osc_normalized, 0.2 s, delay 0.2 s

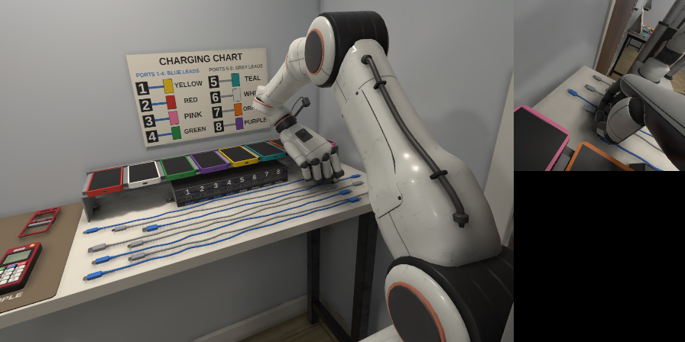R 578 -203 -1, 4 -30 -95, -99 -12 0, 0, tips 25 63 153, 27 82 155, 9 62 95, -14 58 85, -30 58 77. Base. Camera -71 268 343, 87 -34 -36, -39 -92 -7

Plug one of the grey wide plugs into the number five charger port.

[-0.003, 0.003, 0.080, 0.000, 0.000, 0.000, 1.00, 0.000, 0.000, 0.000, 0.000, 0.000, 0.000, 0.000, 0.007, -0.010, 0.000, 0.001, -0.008, -0.002, 0.002, -0.006, 0.000, 0.000, 0.000]
